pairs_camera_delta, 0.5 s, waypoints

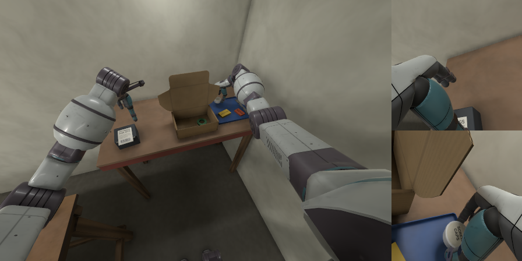R 167 -239 1013, 0 67 75, -87 -36 32, 33, tips 21 22 153, 22 94 154, 9 55 79. L -362 -103 719, 0 66 75, 67 56 -50, 119, tips 21 14 152, 30 -130 154, 6 -130 154. Base. Camera 663, 0 -67 -75

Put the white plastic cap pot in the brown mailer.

R: position x=+53 y=+35 z=-108 rotation rx=-0.1 ry=+0.2 rz=+0.0 grip=-15 thumb thumb_x=+1 thumb_y=+14 thumb_z=-2 index index_x=+2 index_y=-14 index_z=-2 middle middle_x=+0 middle_y=+0 middle_z=+0 | L: position x=+0 y=+0 z=+0 rotation rx=-0.2 ry=+0.5 rz=+0.5 | base forward=+0 left=+0 turn_left=+0.0
